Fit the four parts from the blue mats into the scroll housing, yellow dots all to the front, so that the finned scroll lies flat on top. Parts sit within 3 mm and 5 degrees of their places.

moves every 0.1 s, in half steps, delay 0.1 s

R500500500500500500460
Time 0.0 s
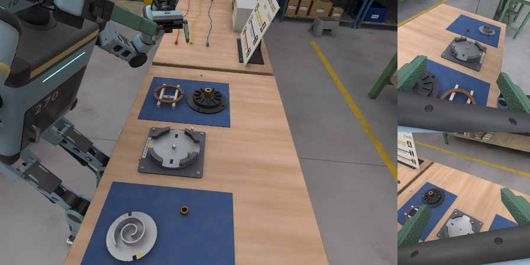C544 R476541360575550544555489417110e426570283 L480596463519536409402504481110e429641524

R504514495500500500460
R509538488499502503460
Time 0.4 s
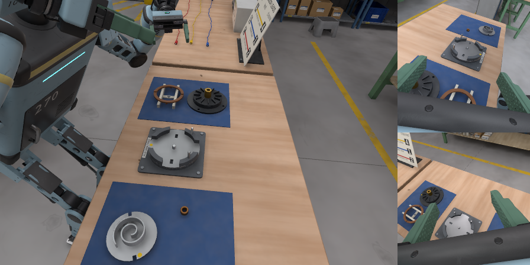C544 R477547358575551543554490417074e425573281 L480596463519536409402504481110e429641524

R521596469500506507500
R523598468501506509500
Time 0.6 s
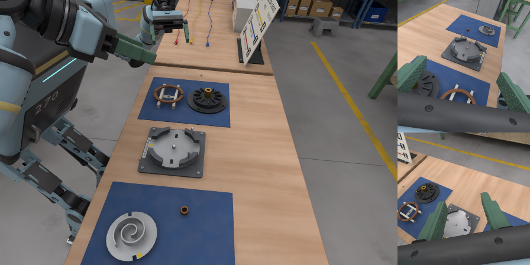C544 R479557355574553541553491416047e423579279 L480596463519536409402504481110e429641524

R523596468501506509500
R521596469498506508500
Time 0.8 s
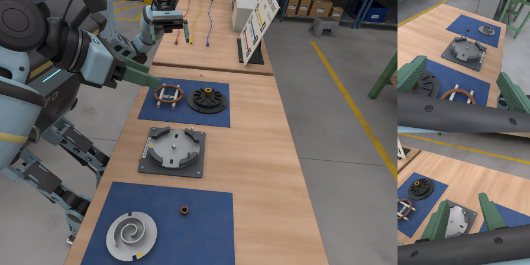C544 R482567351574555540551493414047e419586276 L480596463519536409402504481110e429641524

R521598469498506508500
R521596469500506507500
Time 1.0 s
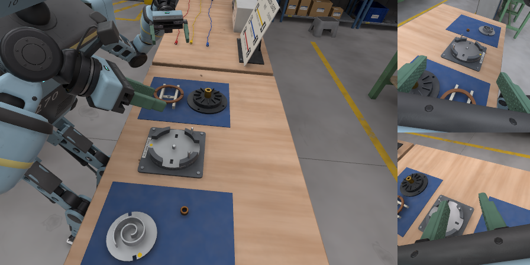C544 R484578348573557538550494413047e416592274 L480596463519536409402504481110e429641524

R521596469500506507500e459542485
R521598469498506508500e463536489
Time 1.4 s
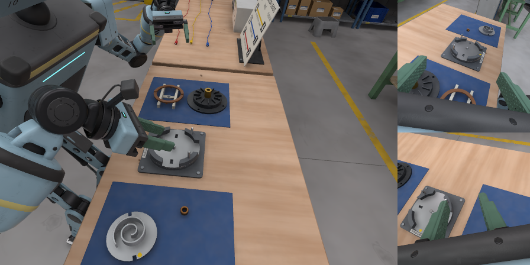C544 R489599341571562534546496411047e407602271 L480596463519536409402504481110e429641524

R523598468501506509500
R523598468501506509500
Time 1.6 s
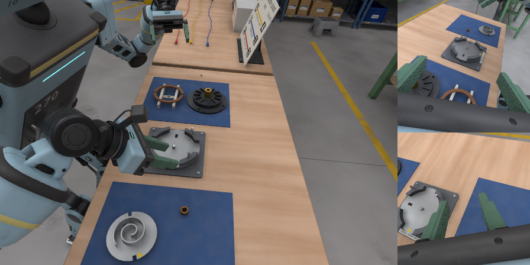C544 R491610337570564532544497410047e403606270 L480596463519536409402504481110e429641524

R521594469500506507500
R519594470498506508500
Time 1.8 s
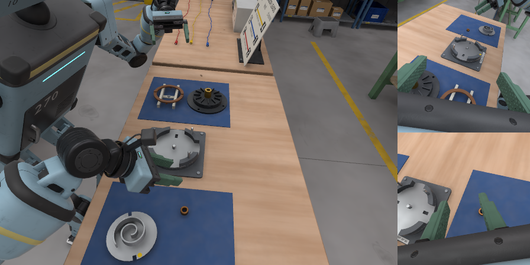C544 R493620334568566531542499409047e401610270 L480596463519536409402504481110e429641524

R518580475499506505500
R513558483500504504500
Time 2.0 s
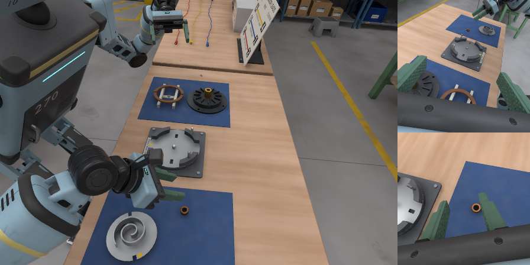C544 R495630330567569529540499409047e399613271 L480596463519536409402504481110e429641524

R507532489499502503500
R504514495e499498498
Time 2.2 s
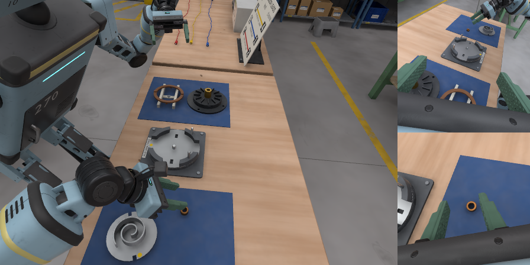C544 R497636329566569529539500408047e398615271 L480596463519536409402504481110e429641524

hold
hold
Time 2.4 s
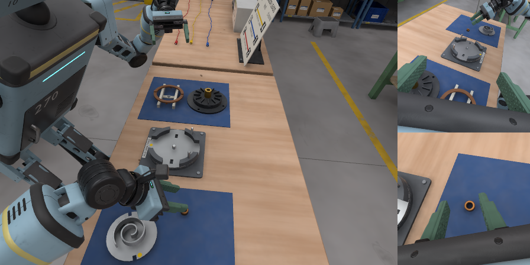C544 R497637328566570528539500408047e398615271 L480596463519536409402504481110e429641524

hold
hold
R510518501
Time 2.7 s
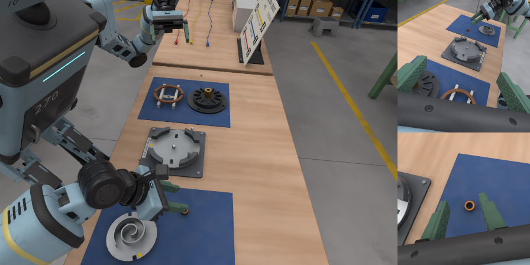C544 R497637328566569528539500408047e398615271 L480596463519536409402504481110e429641524

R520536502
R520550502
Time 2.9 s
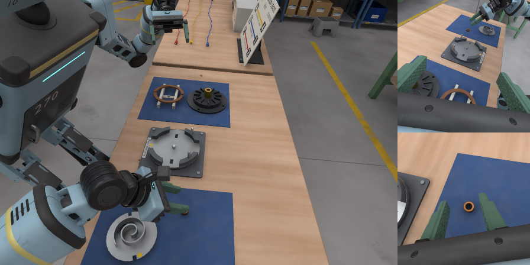C544 R498639329566569528539500408047e398616272 L480596463519536409402504481110e429641524

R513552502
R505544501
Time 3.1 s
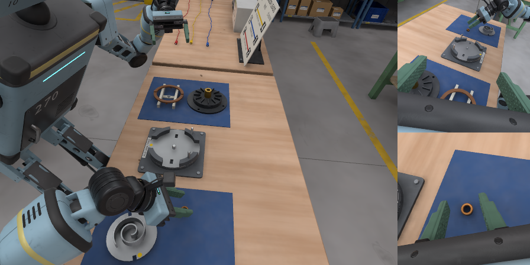C544 R500645329566570528539500408047e399618273 L480596463519536409402504481110e429641524

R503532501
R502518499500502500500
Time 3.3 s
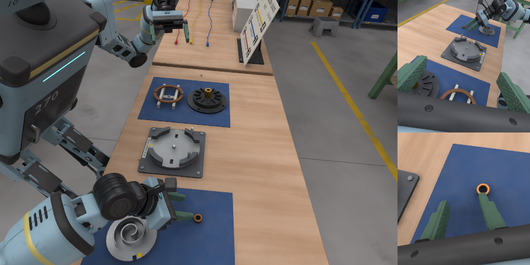C544 R501649329566570528539500408047e399620274 L480596463519536409402504481110e429641524

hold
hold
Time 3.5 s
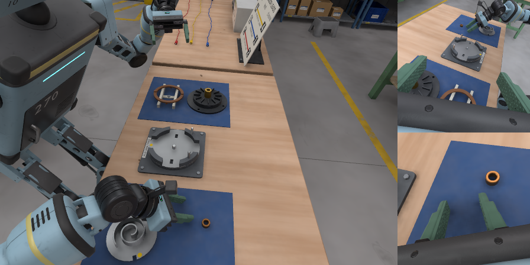C544 R501651329566570528539500408047e399621274 L480596463519536409402504481110e429641524

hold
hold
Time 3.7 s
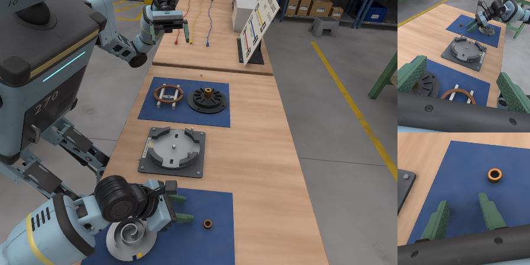C544 R501651329566570528539500408047e399621274 L480596463519536409402504481110e429641524

hold
R500480500
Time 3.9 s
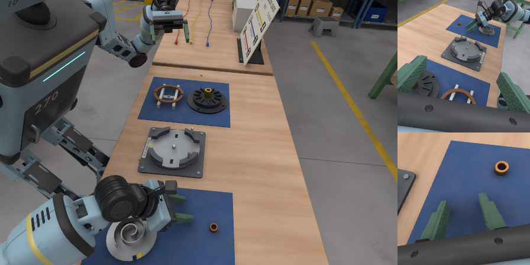C544 R501651329566570528539500408047e399621274 L480596463519536409402504481110e429641524

R497460499
R491444496
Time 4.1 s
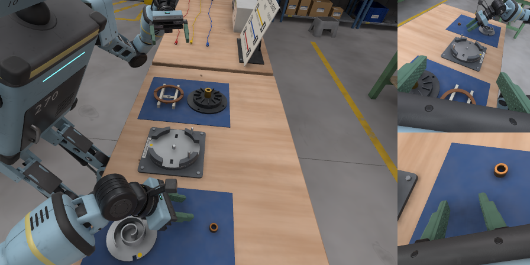C544 R501648329566569528539500408047e399621274 L480596463519536409402504481110e429641524

R487438494
R484448493e496470486
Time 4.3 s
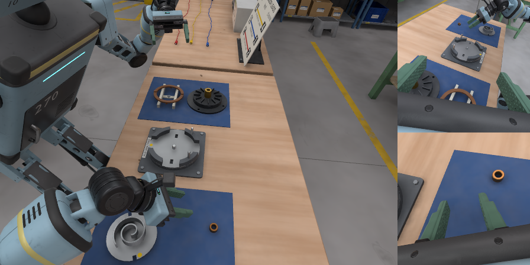C544 R500642328566569528538500408047e399619273 L480596463519536409402504481110e429641524

R487466494
R492484495
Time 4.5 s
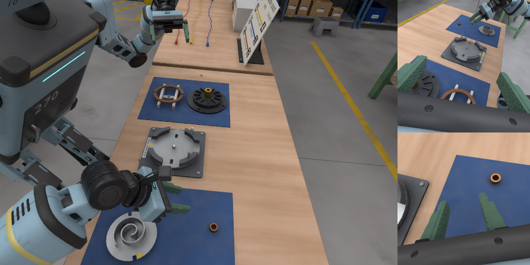C544 R498636328566570527538500408047e399616272 L480596463519536409402504481110e429641524

R497494499
hold
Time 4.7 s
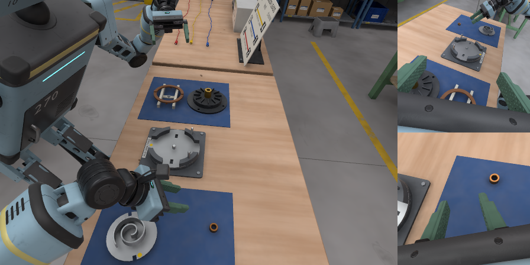C544 R497635327566570528538500408047e398614271 L480596463519536409402504481110e429641524

hold
R520504490
R543508482
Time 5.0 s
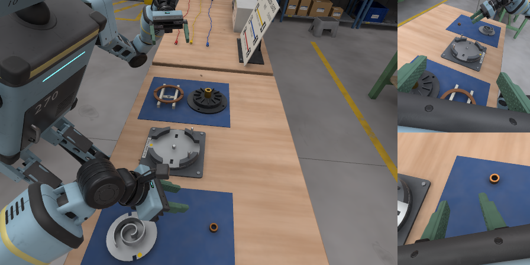C544 R497635327566570528539500408047e398614271 L480596463519536409402504481110e429641524

R565512475
R575516469
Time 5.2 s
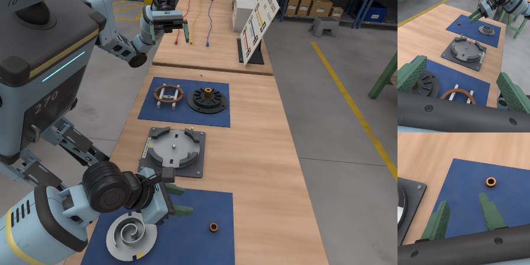C544 R502636325566570528539500408047e400615272 L480596463519536409402504481110e429641524

R577522468
R567530472
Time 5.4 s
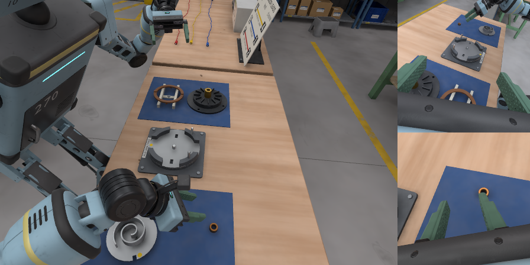C544 R510637322566570528539500408047e405616274 L480596463519536409402504481110e429641524

R545540482
R523548491
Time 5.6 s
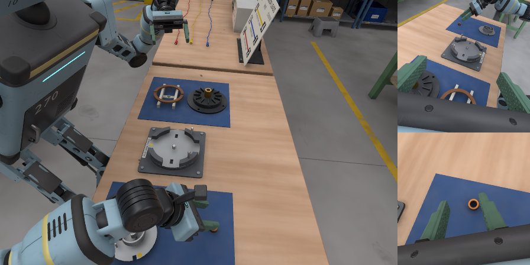C544 R517640319566570528539500408047e410617277 L480596463519536409402504481110e429641524

R507546496
R501534497
